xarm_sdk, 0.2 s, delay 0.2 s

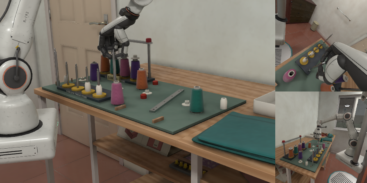R 424 324 170, 1 1 -100, -75 67 0, 5, tips 24 48 155, 25 86 157, 9 62 105, -14 57 93, -30 56 84. Base. Camera 281 -1173 466, 15 95 -28, 99 -17 -3
arm.set_servo_cartesian([424.1, 324.2, 169.9, -179.8, 1.0, -131.8])
arm.set_gripper_position(28)
arm.move_thumb(24.4, 47.9, 154.6)
arm.move_index(25.1, 85.7, 156.6)
arm.move_middle(9.1, 61.8, 105.0)
arm.move_ring(-14.0, 57.3, 93.5)
arm.move_little(-29.9, 55.7, 84.2)
base.move(0.0, 0.0, 0.0)

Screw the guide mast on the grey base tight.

arm.set_servo_cartesian([423.0, 325.2, 168.7, -180.3, -0.4, -118.4])
arm.set_gripper_position(25)
arm.move_thumb(23.6, 47.7, 154.5)
arm.move_index(24.9, 84.9, 156.5)
arm.move_middle(8.9, 61.7, 105.0)
arm.move_ring(-14.0, 57.4, 93.7)
arm.move_little(-30.0, 55.9, 83.3)
